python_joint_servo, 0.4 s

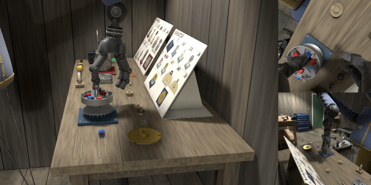R joints 120 14 -116 113 -69 27 139, 616 8 106, -12 -13 -98, 69 70 -17, 91, tips 0 -58 177, 15 55 178, -15 55 178. Torso joints 571. Base. Camera 827 -1050 456, -9 94 -34, 100 9 0
arm.servo_j([2.087, 0.237, -2.030, 1.977, -1.202, 0.464, 2.432])
arm.gripper.move(0.091)
arm.move_thumb(0.000, -0.058, 0.177)
arm.move_index(0.015, 0.055, 0.178)
arm.move_middle(-0.015, 0.055, 0.178)
torso.move(0.571)
base.move(0.000, 0.000, 0.000)

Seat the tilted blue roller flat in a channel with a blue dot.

arm.servo_j([2.086, 0.236, -2.030, 1.970, -1.201, 0.462, 2.427])
arm.gripper.move(0.088)
arm.move_thumb(0.000, -0.056, 0.177)
arm.move_index(0.015, 0.055, 0.179)
arm.move_middle(-0.015, 0.056, 0.178)
